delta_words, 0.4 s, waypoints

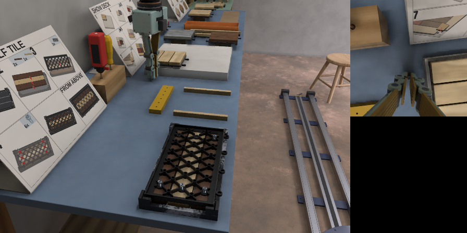R -92 452 1147, -1 100 0, 45 0 89, 8. Camera 452, 0 50 87, 100 1 0

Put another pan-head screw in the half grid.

R right 10 up 52 near 30 tipaway 0 close 8
